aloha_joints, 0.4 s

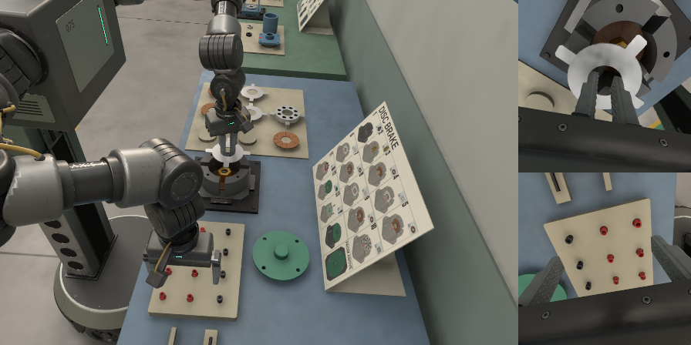R joints 112 60 -127 113 -70 3 47, 446 -436 115, 0 0 -100, -100 -5 0, 110. L joints 102 -7 -112 91 -66 12 126, 470 -36 112, 0 0 -100, -88 -47 0, 17. Torso joints 786. Base. Camera 583 -790 769, -2 72 -70, 99 9 6
[1.781, -0.126, -1.957, 1.585, -1.156, 0.204, 2.201, 0.16, 1.959, 1.045, -2.209, 1.966, -1.223, 0.060, 0.822, 1.00, 0.786, 0.000, 0.000, 0.000]

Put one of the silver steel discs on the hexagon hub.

[1.747, -0.206, -1.971, 1.506, -1.142, 0.197, 2.208, 0.18, 1.960, 1.046, -2.209, 1.967, -1.223, 0.060, 0.822, 1.00, 0.786, 0.000, 0.000, 0.000]
